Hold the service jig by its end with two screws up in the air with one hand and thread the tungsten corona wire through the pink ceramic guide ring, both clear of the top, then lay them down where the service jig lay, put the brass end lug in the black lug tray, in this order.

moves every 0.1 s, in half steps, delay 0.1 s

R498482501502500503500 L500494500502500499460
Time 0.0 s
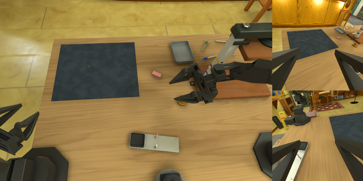C562 R535633323409539484485506599066 L428617295545539581589482459066

R497482495508496504500 L503492501497496495500
R494480487515490504500 L504488499490492490500
R491482480526480502500 L510486500480486482500
R489488473534472501500 L513480501472480473500
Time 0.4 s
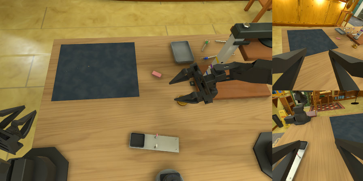C562 R535633321410541483481500598066 L429617295544540580590476463034

R489492469546464500500 L517480503464470464500
R490496464556456500500 L521478503456462457500
R491498458566448501500 L526478506449452450500
R490500454576438501500 L530480509442442443500
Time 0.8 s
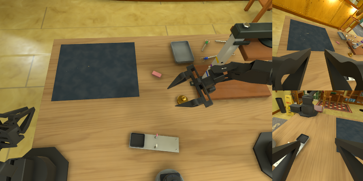C562 R535635316416548475459474587066 L432615295539550578585449490026

R492502452582432502500 L539482515438436438500
R494506453584426503500 L546480522438430434500
R496508452583424504500 L551482528440426434500
R496510452580422504500 L553484534443422435500
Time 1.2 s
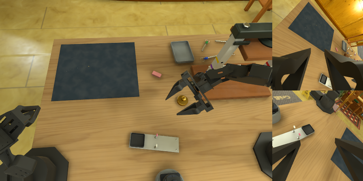C562 R535638308428561469432442544066 L438614298529565570555429544026

R493510451580420504500 L551486540446420435500
R493510454577418503500 L549490544447418437500
R493510454575416504500 L547494551450416437500
R492512457573414504500 L546498556451414439500
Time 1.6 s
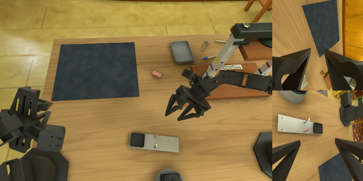C562 R535642300442575468426435481066 L445614304523577559499439579026

R493514458572414502500 L543502563455412441500
R493518458569412501500 L540506569456408443500
R492520460568410500500 L536510574457406444500
R492522460565410499500 L532514580458406446500
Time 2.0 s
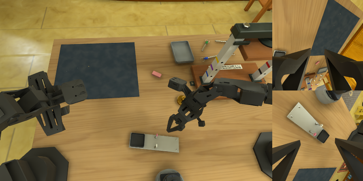C562 R535647293457587474450454426066 L451618313519586548441471575026

R490530464563410500500 L526518584459404448500
R488544465560414503500 L522524589461402449500
R484558470547430509500 L519526591462402451500
R484570480533452516500 L515528596463400453500
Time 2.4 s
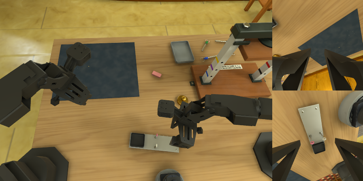C562 R534655286467593486495484401066 L454624326519591536405507532026

R492574491520476518500 L510532600462400455500
R496566505511492517500 L505536603463398457500
R498548508505500514500 L496540604463398460500
R499534506502502511500 L488544603463396460500
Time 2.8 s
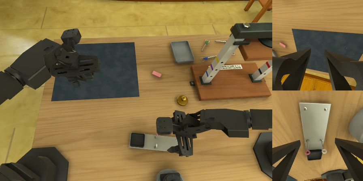C562 R533667285461592491507493401066 L455632341522594526409530470026

R499518506 L479550601462396463500
L472556601462396463500
L468564602462396465500
L461570602463394467500
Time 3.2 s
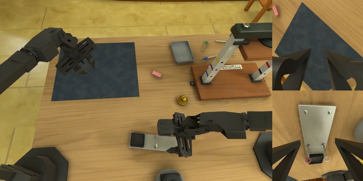C562 R533670286459591491506493400066 L451643356527595518451529418026

R499496503 L457574600463396470500
L454580599465398473500
L456580591469414483500
L460576580477432494500
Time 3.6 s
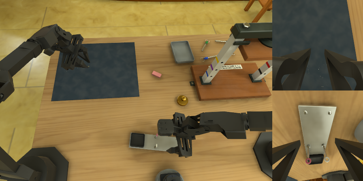C562 R533670286459591491506493400066 L445658370531594512509510401026

L473566567486458505500
L490552556493478512500
L497536546500492514500
L502522535502498513500
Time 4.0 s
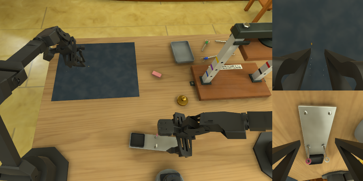C562 R533670286459591491506493400066 L441670378525596509528502404026

L508508526
R497494502
L502490513
hold
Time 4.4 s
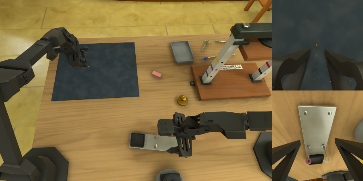C562 R533670286459591491506493400066 L442673380521597509527503404026

L502486511504500499489
R496490505500508507500 L504490509502500503500
R497484509497516514500 L507494507500498507500
R496482512495526521500 L512498507497496514500
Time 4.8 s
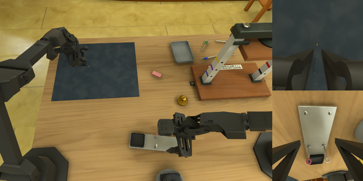C562 R533671286458590492503493400066 L442673380520598508528502404015

R494480516492534527500 L517500510498494518500
R495488513493534524500 L518500512498494518500
R496506505494528519500 L516502513500496517500
R498514494500512514500 L511504512502498513500
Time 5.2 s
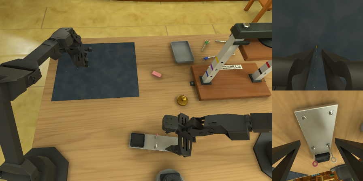C562 R534673288448586496487488402066 L444676380509599505532502405015

R497512485510492510500 L506508508501500509500
R498512482515478507500 L503506505502500503500
R497508488517474503500 L502500506
R497506495516476501500
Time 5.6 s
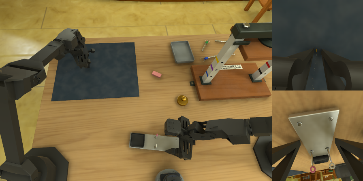C562 R534675286445584497496494400066 L445678380506600505532503405014

R497502499514480503500
R497500499511484502500
hold
hold
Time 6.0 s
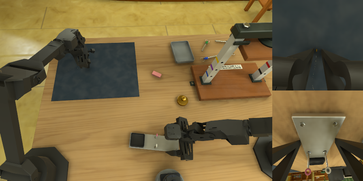C562 R534676286445584497505500400066 L445678380506600505532503405014

R499498506502498503497 L501500504503500501486
R500494514
R500486517503496508500
R497478521502496513500
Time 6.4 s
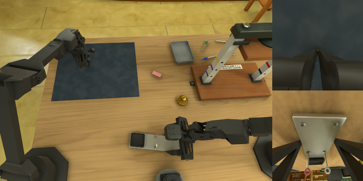C562 R534676286445583497507501400063 L444678381506600506532504405002

R497476524502498518500
R496476527501500519500
R495474525501504519500
R497476524500506517500
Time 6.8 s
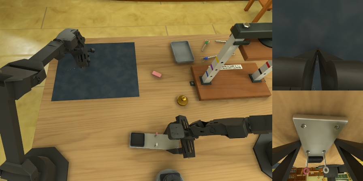C562 R534676288440580495513504401063 L444678381506600506532504405002

R499486516496506515500
R500494510495506513500
R500496510495508513500
R500496507493510515500
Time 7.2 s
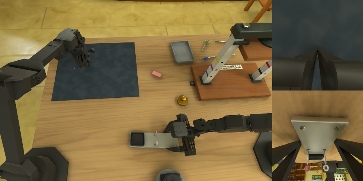C562 R534676289434575495514505401063 L444678381506600506532504405002

R500496507494510516500
R500496507494512516500
R500496507494512519500
R501496509494512519500
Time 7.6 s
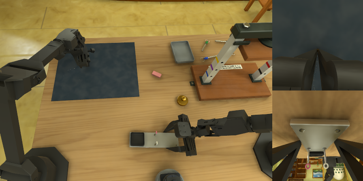C562 R534676289428570496511506401063 L444678381506600506532504405002

R501496509494510516500
R500496510495510513500
R500496510497508509500
hold
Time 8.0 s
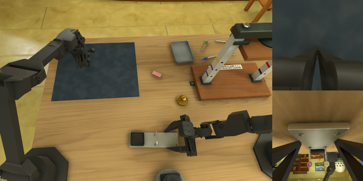C562 R534676290423564497508505400063 L444678381506600506532504405002

hold
hold
R499494506499502503460 L506478491
R499492506501502502460 L508458483
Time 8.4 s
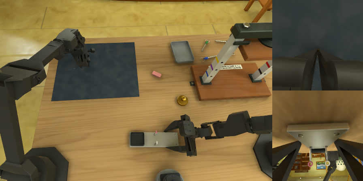C562 R534676290423563498506504400061 L444678381506600506532504405002

R501492504501502502460 L512440468502502499500
R499492503500502500490 L516422460504508499500
R499492503500500500490 L524408450511526502500
R499492503500500500490 L529408436514548503500
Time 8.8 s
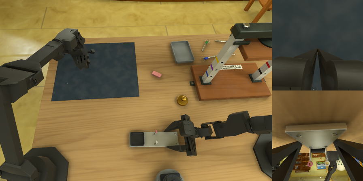C562 R534676290423563498506504400060 L446672374505600504528502404002

L534418421515574507500
L535430413516590509500
L535444406514600510500
L536456403512604511500
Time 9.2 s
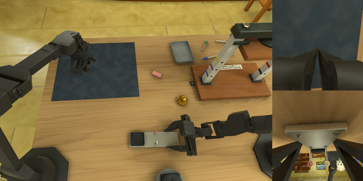C562 R535676290423564498506504400060 L451664360502600506480506402002

L537470402512606511500
L536480400512604511500
L536490400512600511500
L534498404510594510500
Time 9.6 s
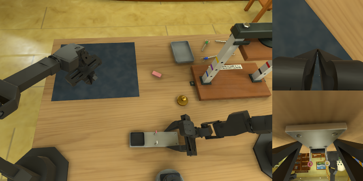C562 R535676290423564498507504400059 L457663343500600509427506432002

L530504409508586509500
L524508418509578506500
L516514428509570506500
L513522438508560504500
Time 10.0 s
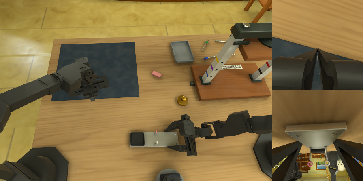C562 R535676290423564498507504400059 L461667328499599511404502474002

L508536451505542504500
R497492502499502503500 L506544462502526503500
L503542476
L501538484
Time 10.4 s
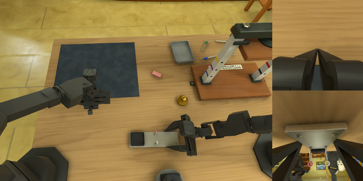C562 R534676290423564498506504400060 L462674321498599512400499492002

R498492501 L500526493
L501516497502500499516
hold
hold
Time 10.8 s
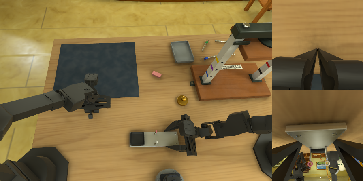C562 R534676290423564498506504400059 L462677320498599512400499493011

hold
hold
hold
hold
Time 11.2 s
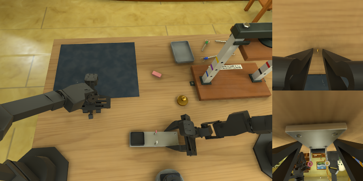C562 R535676290423564498506504400059 L462678320498599512400499493018

hold
hold
hold
hold
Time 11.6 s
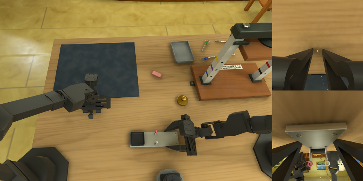C562 R535676290423564498506504400059 L462678320498599512400499493018

hold
hold
hold
hold
